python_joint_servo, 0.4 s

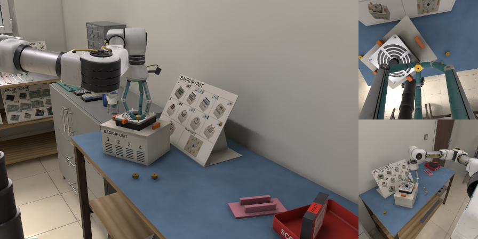R joints 80 52 -78 118 86 -96 -165, 523 -212 1005, 0 1 -100, -64 -76 0, 16, tips 0 -14 198, 12 7 199, -12 7 199. Torso joints 415. Base. Camera -37 -1368 1463, 51 79 -35, 84 -54 1
arm.servo_j([1.393, 0.911, -1.357, 2.060, 1.498, -1.680, -2.879])
arm.gripper.move(0.016)
arm.move_thumb(0.000, -0.014, 0.198)
arm.move_index(0.012, 0.007, 0.199)
arm.move_middle(-0.012, 0.007, 0.199)
torso.move(0.415)
base.move(0.000, 0.000, 0.000)

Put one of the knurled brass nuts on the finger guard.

arm.servo_j([1.383, 0.911, -1.362, 2.059, 1.485, -1.671, -2.882])
arm.gripper.move(0.001)
arm.move_thumb(0.000, -0.003, 0.195)
arm.move_index(-0.006, 0.000, 0.192)
arm.move_middle(0.006, -0.004, 0.191)
